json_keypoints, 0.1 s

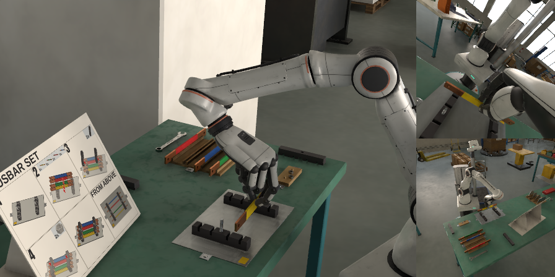R 404 250 956, -8 -5 -100, -95 -30 9, 0, tips 21 56 177, 34 76 179, 9 77 178, -15 61 79, -31 59 72. Base. Camera -545 1387 1772, 64 -65 -41, -70 -72 4
{"arm": {"points": [413.7, 255.9, 1075.1, 413.5, 252.6, 954.8, 394.5, 246.6, 956.6], "thumb": [20.8, 55.8, 176.5], "index": [33.9, 76.0, 178.5], "middle": [9.1, 77.4, 177.9], "ring": [-14.8, 61.2, 79.4], "little": [-31.3, 59.2, 72.5]}, "base": [0.0, 0.0, 0.000]}

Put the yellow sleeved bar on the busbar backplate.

{"arm": {"points": [407.8, 258.3, 1056.2, 406.4, 256.2, 935.8, 387.4, 250.3, 937.8], "thumb": [21.9, 73.8, 170.5], "index": [31.0, 65.9, 174.8], "middle": [8.2, 70.4, 174.8], "ring": [-15.1, 61.7, 79.0], "little": [-30.6, 59.1, 72.5]}, "base": [0.0, 0.2, 0.000]}
